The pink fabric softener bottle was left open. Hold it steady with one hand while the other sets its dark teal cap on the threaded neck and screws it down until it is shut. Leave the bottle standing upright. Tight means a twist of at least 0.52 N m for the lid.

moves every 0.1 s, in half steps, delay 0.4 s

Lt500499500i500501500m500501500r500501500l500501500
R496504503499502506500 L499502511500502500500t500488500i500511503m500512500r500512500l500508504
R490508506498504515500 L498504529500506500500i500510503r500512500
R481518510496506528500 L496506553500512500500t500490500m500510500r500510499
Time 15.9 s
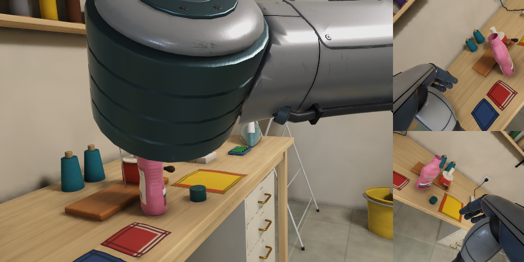C511 R571498426500600499428501569093t515490622i521603619m504605623r487605619l472601598e675461423 L475498380501600500573499431093t515510622i521397619m504395623r487394619l472398598e494502294

R476530514493510542500 L493506574500518500500l500504502
R473540515487512548500 L491508589500522500500t500499500i500499500m500501500r500502500
R473546515482514552500 L492510596502524501500t500490500i500504501m500502500
R475548516480514553500 L491510598503524502500t500501500i500501500m500500499
R476552514478516552500 L491510598502524501500t500491500i500506501m500504500
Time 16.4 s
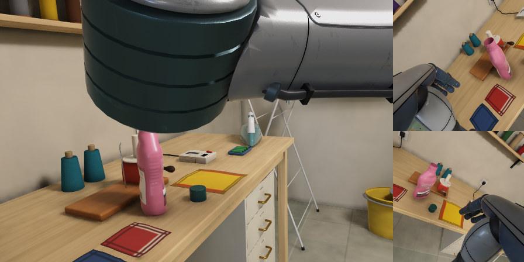C511 R568500427489599498430494571093t515490622i521603619m504605623r487605619l472602598e677465425 L475499386501600500569499428077t515498622i521406622m504407623r488407619l472406602e493498296

R477554512477518549500e515580511 L490512595502522501500t500504500i500501500m500499500
R476558510475520548500e508586511 L490514595503522502500m500499500
R476562510475522548500e499590511 L491516594503522502500i500498500
R475564511475524545500e487592507 L493518590502522501500
R475566509474528543500e476596505 L492522587503522499500
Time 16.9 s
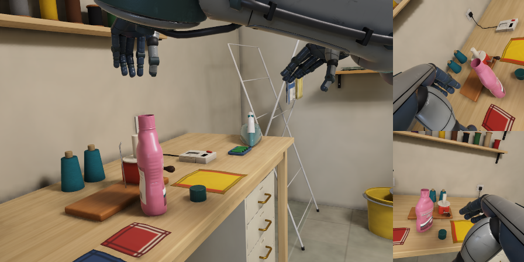C511 R559513430441579487450477584093t515490622i521603619m504605623r487605619l472602598e686484429 L472502415501600499550498413066t515491622i521411623m504410623r488409619l472409603e492482310

R475570509474530543500e466602499 L490524586503520499500
R472572509476532542500e456604493 L490524584502520501500
R473572508479534537500e447598488 L492524580502520501500
R476564505482532529500e449582485 L494520568502516501500
R482548504486524520500 L496514548502510501500
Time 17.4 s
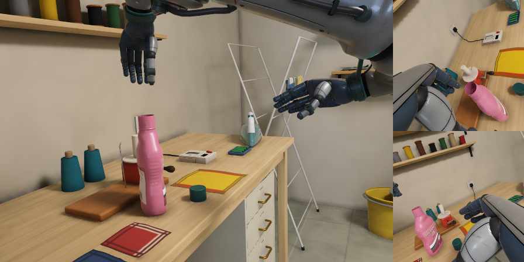C511 R551529433411544489480484597093t515490622i521603619m504605623r487605619l472602598e684508431 L469507439501600499531499405072t515496622i521409622m504408623r488409619l472409603e494475331

R488528500493514512500 L499508527503506499500
L501502510
hold
hold
hold
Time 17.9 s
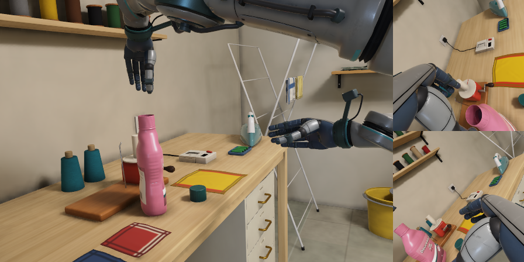C511 R544545435402519508508499600093t515490622i521603619m504605623r487605619l472602598e672531428 L467512457500600499517499401073t515496622i521409622m504408623r488409619l472409603e500477353

hold
hold
R499500502
L500500500
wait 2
L496512500
L492524498499500502500
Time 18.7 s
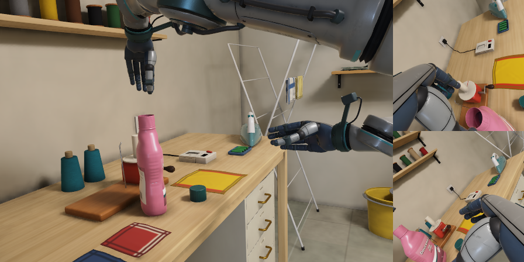C511 R544545435402518509509500600093t515490622i521603619m504605623r487605619l472602598e670533427 L467512458500600500517500401073t515496622i521409622m504408623r488409619l472409603e500477354

L489540496
L487550495
L490554497500502500500
L495552497e489526491
L498548499
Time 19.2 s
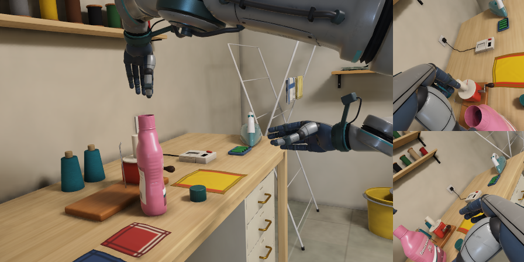C511 R544545435402518509509500600093t515490622i521603619m504605623r487605619l472602598e670533427 L466516457500600500517500401073t515496622i521409622m504408623r488409619l472409603e500478354

L500538500t500495499i500505500m500505500r500505500l500504501
L498526499t500489499m500503500
L500516500t500496500i500503500m500504500
Lt501489500i500507501m500504500
L500502500t500502500i500500501m500502500l500498500
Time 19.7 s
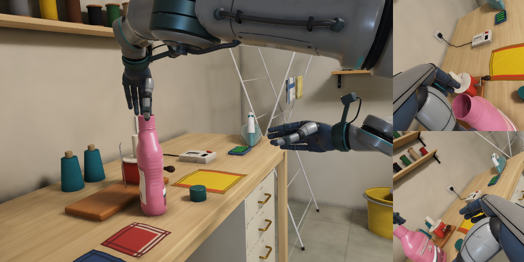C511 R544545435402518509509500600093t515490622i521603619m504605623r487605619l472602598e670532427 L464529457500600500516500401072t515496622i521409623m504409623r488409619l472409604e497484352

Lt500496500i500507500m500502500r500507500l500506502
Lt500502500i500501499m500505500r500505500l500498500
Lt500499500r500505500l500502501
Lt500499500i500504500m500505500r500505500l500503501
Lt500498500i500507500m500505500r500505500l501504501
